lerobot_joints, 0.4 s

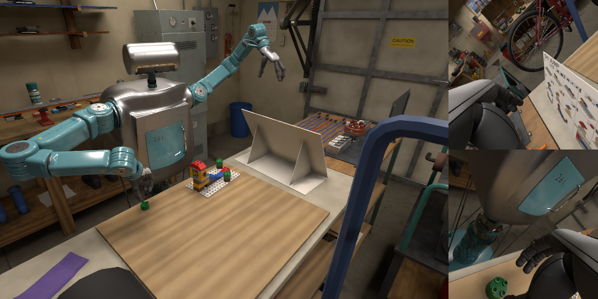R joints 83 72 -81 125 119 -76 -73, 311 -234 83, 0 1 -100, -51 86 1, 44, tips 15 17 124, 24 76 125, 7 76 125. L joints 40 108 12 99 109 -94 12, 347 478 407, 0 0 -100, -100 0 0, 96, tips 15 12 123, 21 -106 124, 4 -106 125. Torso joints 294. Base. Camera 1058 -605 657, -61 65 -45, 73 68 1
{"right_j1.pos": 83.1, "right_j2.pos": 72.5, "right_j3.pos": -80.7, "right_j4.pos": 124.8, "right_j5.pos": 119.2, "right_j6.pos": -75.9, "right_j7.pos": -73.4, "right_grip.pos": 46, "right_thumb_x.pos": 14.9, "right_thumb_y.pos": 17.3, "right_thumb_z.pos": 124.2, "right_index_x.pos": 23.9, "right_index_y.pos": 76.0, "right_index_z.pos": 125.2, "right_middle_x.pos": 6.7, "right_middle_y.pos": 76.2, "right_middle_z.pos": 125.2, "left_j1.pos": 40.4, "left_j2.pos": 108.0, "left_j3.pos": 12.2, "left_j4.pos": 98.9, "left_j5.pos": 108.9, "left_j6.pos": -94.1, "left_j7.pos": 12.3, "left_grip.pos": 100, "left_thumb_x.pos": 15.1, "left_thumb_y.pos": 12.0, "left_thumb_z.pos": 123.1, "left_index_x.pos": 21.2, "left_index_y.pos": -105.6, "left_index_z.pos": 124.2, "left_middle_x.pos": 4.1, "left_middle_y.pos": -106.2, "left_middle_z.pos": 125.3, "t1.pos": 294.3, "forward.pos": 0.0, "left.pos": 0.0, "turn_left.pos": 0.0}

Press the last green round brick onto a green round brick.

{"right_j1.pos": 81.4, "right_j2.pos": 69.2, "right_j3.pos": -81.5, "right_j4.pos": 122.9, "right_j5.pos": 118.1, "right_j6.pos": -79.4, "right_j7.pos": -80.5, "right_grip.pos": 46, "right_thumb_x.pos": 15.1, "right_thumb_y.pos": 17.1, "right_thumb_z.pos": 124.2, "right_index_x.pos": 23.9, "right_index_y.pos": 75.8, "right_index_z.pos": 125.1, "right_middle_x.pos": 6.7, "right_middle_y.pos": 76.3, "right_middle_z.pos": 125.2, "left_j1.pos": 40.4, "left_j2.pos": 108.0, "left_j3.pos": 12.2, "left_j4.pos": 98.9, "left_j5.pos": 108.9, "left_j6.pos": -94.1, "left_j7.pos": 12.3, "left_grip.pos": 100, "left_thumb_x.pos": 15.1, "left_thumb_y.pos": 12.0, "left_thumb_z.pos": 123.1, "left_index_x.pos": 21.2, "left_index_y.pos": -105.6, "left_index_z.pos": 124.2, "left_middle_x.pos": 4.1, "left_middle_y.pos": -106.2, "left_middle_z.pos": 125.3, "t1.pos": 294.3, "forward.pos": 0.2, "left.pos": -0.2, "turn_left.pos": 0.0}
